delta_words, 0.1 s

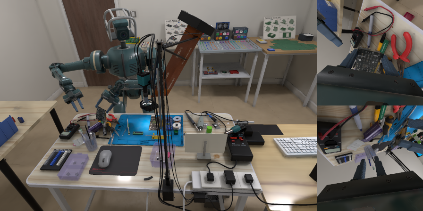R -545 622 970, 49 58 -65, 87 -25 43, 26. L -417 659 1014, -66 69 -28, 68 72 17, 71. Base. Camera 771, -3 54 84, 100 6 0

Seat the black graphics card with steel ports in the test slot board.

R right 31 up 7 near 7 tipaway 9 cw 8 tipright 11 L left 16 up 6 near 2 tipnear 1 cw 1 tipleft 4 close 10 B500500500
